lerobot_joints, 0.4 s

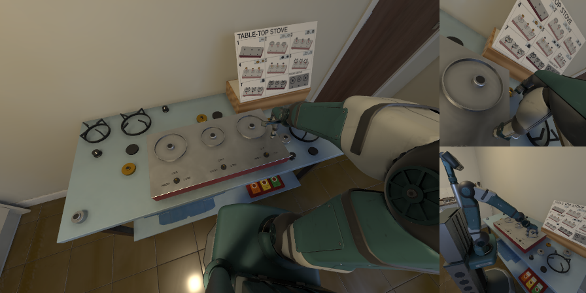R joints -1 -6 138 9 1, 474 21 133, 4 1 -100, 100 0 4, 47, tips 15 4 125, 15 88 127, 6 44 74. Torso joints 479. Base. Camera 9 183 658, 54 8 -84, 14 -99 0
{"j1.pos": -0.8, "j2.pos": -5.8, "j3.pos": 137.5, "j4.pos": 9.0, "j5.pos": 0.7, "grip.pos": 49, "thumb_x.pos": 14.9, "thumb_y.pos": 3.7, "thumb_z.pos": 125.4, "index_x.pos": 14.9, "index_y.pos": 87.8, "index_z.pos": 126.6, "middle_x.pos": 5.8, "middle_y.pos": 43.8, "middle_z.pos": 73.5, "t1.pos": 479.3, "forward.pos": 0.0, "left.pos": 0.0, "turn_left.pos": 0.0}

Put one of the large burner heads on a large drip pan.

{"j1.pos": 9.6, "j2.pos": 3.3, "j3.pos": 131.3, "j4.pos": 8.0, "j5.pos": 0.2, "grip.pos": 47, "thumb_x.pos": 15.1, "thumb_y.pos": 4.7, "thumb_z.pos": 124.7, "index_x.pos": 15.0, "index_y.pos": 88.5, "index_z.pos": 125.6, "middle_x.pos": 5.8, "middle_y.pos": 43.8, "middle_z.pos": 74.5, "t1.pos": 479.2, "forward.pos": 0.1, "left.pos": 0.0, "turn_left.pos": 0.0}
